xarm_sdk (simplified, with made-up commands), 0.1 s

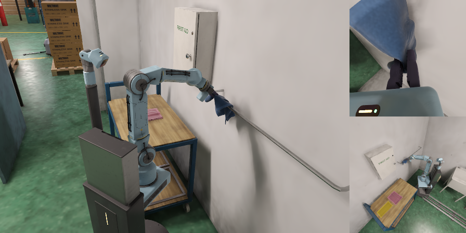R 464 -220 1255, 63 -46 -62, 50 -37 78, 8. Base. Camera -729 -682 1794, 75 46 -48, 53 -84 3
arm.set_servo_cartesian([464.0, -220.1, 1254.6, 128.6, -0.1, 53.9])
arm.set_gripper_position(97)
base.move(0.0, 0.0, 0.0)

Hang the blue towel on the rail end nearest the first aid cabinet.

arm.set_servo_cartesian([451.4, -211.2, 1227.8, 128.6, -0.1, 53.9])
arm.set_gripper_position(0)
base.move(-0.1, 0.1, 0.0)
